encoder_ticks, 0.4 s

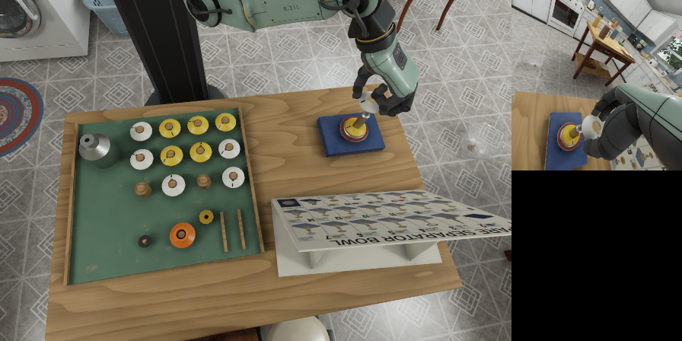R joints -49 32 92 3 -87 -4, 499 526 191, 0 -1 -100, 59 81 -1, 49, tips 19 21 149, 31 89 150, 8 89 150, -13 51 67. Torso joints 737. Base. Camera 821 172 707, -34 11 -94, 15 99 6
1491,2410,3090,2079,1058,1998,49,19,21,149,31,89,150,8,89,150,-13,51,67,737,0,0,2048

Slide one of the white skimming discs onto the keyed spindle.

1480,2396,3019,2081,1146,1996,35,20,36,147,30,81,149,8,82,148,-13,51,68,737,0,0,2048
